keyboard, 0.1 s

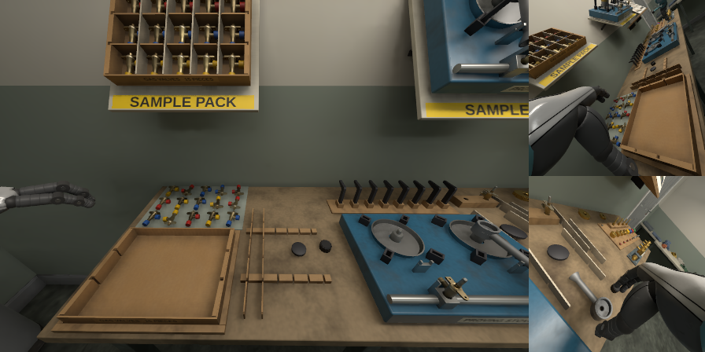R 711 339 176, 0 100 0, 99 0 16, 74, tips 15 2 125, 21 91 125, 4 91 125. L -384 253 199, 19 96 18, -72 26 -65, 96, tips 16 36 106, 21 -130 107, 4 -130 108. Base. Head 0 33. Camera 439, 0 54 84, 100 0 0

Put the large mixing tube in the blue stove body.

R> d5 f12 s1 e2 x1
